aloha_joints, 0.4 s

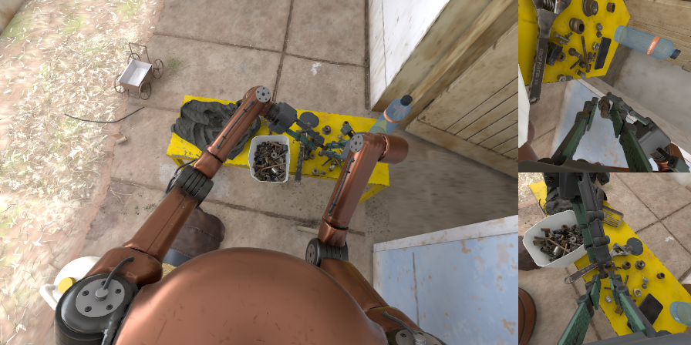R joints 42 -6 16 111 12 -111 113, 687 -186 613, 37 37 -85, 91 -35 24, 20. L joints 64 11 -18 62 87 -83 -148, 706 -130 624, -23 -87 -43, 13 -47 87, 31. Torso joints 157. Camera 249 8 1421, 36 5 -93, 15 -99 0
[1.115, 0.183, -0.309, 1.077, 1.512, -1.446, -2.586, 0.23, 0.736, -0.105, 0.275, 1.932, 0.218, -1.934, 1.964, 0.14, 0.157]

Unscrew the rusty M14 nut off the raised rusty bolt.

[1.117, 0.182, -0.310, 1.075, 1.512, -1.445, -2.589, 0.13, 0.736, -0.105, 0.276, 1.933, 0.219, -1.935, 1.964, 0.00, 0.158]
